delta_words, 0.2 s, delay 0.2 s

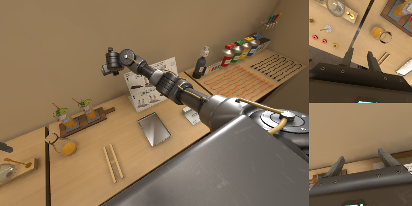R -270 467 639, -36 71 61, 86 0 51, 100. L -568 454 122, 0 100 0, 70 0 71, 42. Base. Head -30 51. Camera 749, 0 78 63, 100 0 0

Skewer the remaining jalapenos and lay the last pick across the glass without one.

R right 81 up 31 away 51 tipaway 0 L right 0
